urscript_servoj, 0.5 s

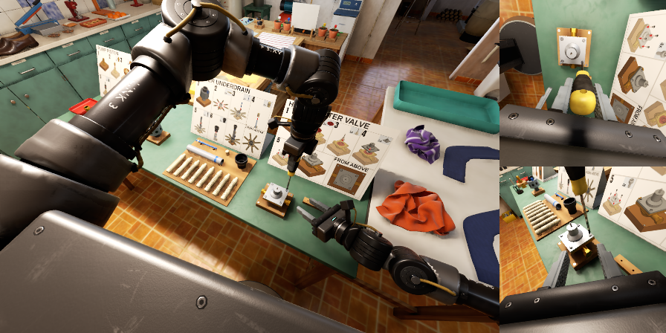R joints 43 45 -92 123 11 -31 -131, 449 -65 132, 55 72 -43, 79 -61 0, 46. L joints 105 -1 -111 85 -70 16 67, 529 12 237, 0 0 -100, 95 -32 0, 33. Torso joints 817. Base. Camera 121 24 706, 58 20 -79, 32 -95 0
servoj([0.7495, 0.7924, -1.6124, 2.1444, 0.1841, -0.5399, -2.2870]) # right
rq_move(147) # right
servoj([1.8277, -0.0144, -1.9395, 1.4827, -1.2178, 0.2847, 1.1731]) # left
rq_move(179) # left
set_torso([0.817])
set_base([0.000, 0.000, 0.0000])

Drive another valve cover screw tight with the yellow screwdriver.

servoj([0.7503, 0.7929, -1.6122, 2.1461, 0.1836, -0.5411, -2.2864]) # right
servoj([1.8323, -0.0187, -1.9464, 1.4915, -1.2095, 0.2900, 2.1911]) # left
rq_move(254) # left
set_base([0.000, 0.000, -0.0002])
